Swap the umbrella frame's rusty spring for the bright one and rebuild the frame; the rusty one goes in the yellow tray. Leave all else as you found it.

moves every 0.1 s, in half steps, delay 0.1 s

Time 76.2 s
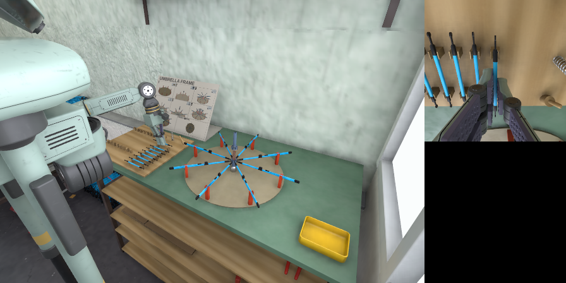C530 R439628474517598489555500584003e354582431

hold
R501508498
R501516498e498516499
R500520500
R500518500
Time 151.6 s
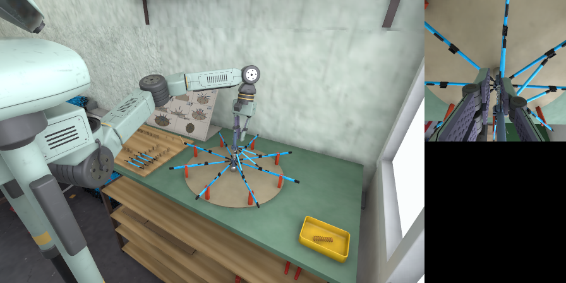C530 R526607448488597478588500452014e446558446

R401508517511456496500
R393512507514454496500e363468508
R390512505514452496500
R385512504514450499500e365486491
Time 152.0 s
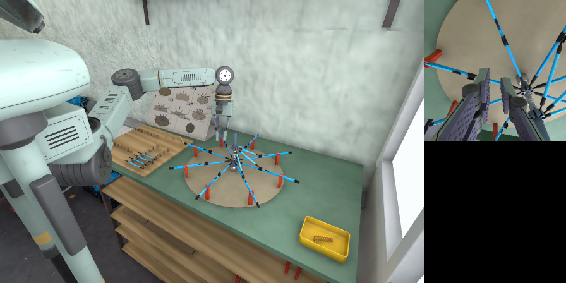C530 R506609451497599485598500480014e421553450

R385512504513450501500e373506488
R384514502514450502500e378500476
R387512502513450503500e387504471
R385512501515450505500e393512468
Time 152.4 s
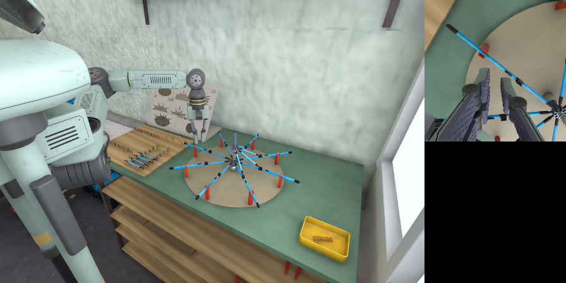C530 R479611452501600497598499520014e388552445

R385512504513450506500
R385512504513450506500
R384512502512450508500
R388514501511452509500e420502446
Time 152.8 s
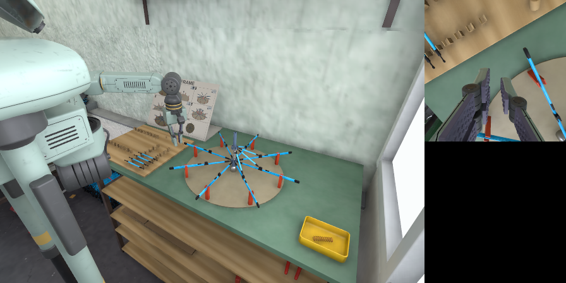C530 R458614452498600506587499550014e372551438

R387516502511452512500e426518451
R392520502511454512500e434516451
R402524503508458512500
R422534501505466510500
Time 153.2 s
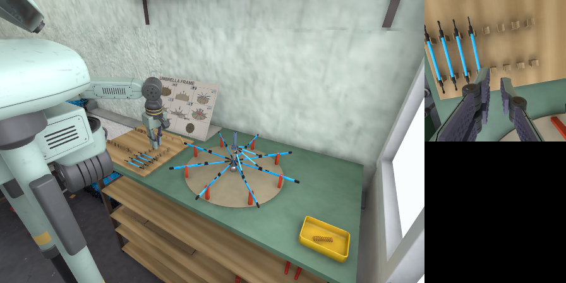C530 R436617452488599511566499575014e356553426

R448538502503478505500
R473536500502488504500
R490526499
R498514499
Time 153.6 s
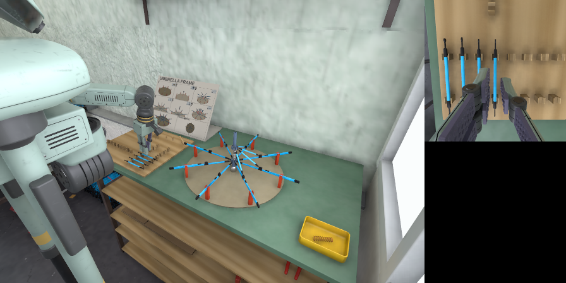C530 R426624452483598511554500584014e350554420

hold
hold
hold
R502512501
R502524501
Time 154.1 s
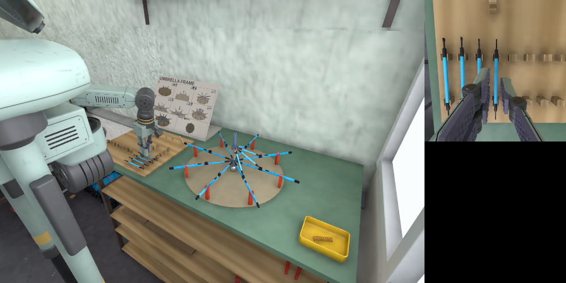C530 R426626452483598511554500584014e350555421

R501530498
R501526498
R500520500
R500514500500500500486
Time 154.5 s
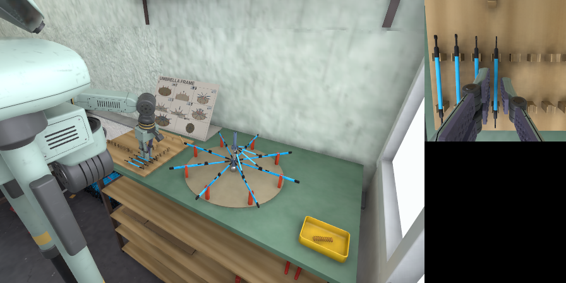C530 R426632452483598511554500584014e350558422

hold
hold
hold
hold
